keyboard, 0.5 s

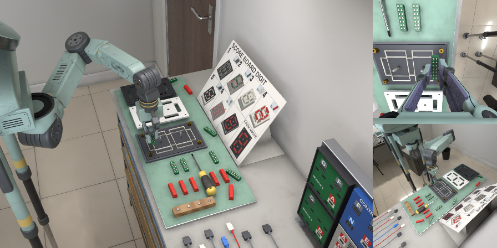R -122 1021 1066, 1 100 0, -94 1 -33, 15. Base. Camera 1115, 0 67 74, 100 0 0

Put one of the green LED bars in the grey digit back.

> a6 f30 w14 x6
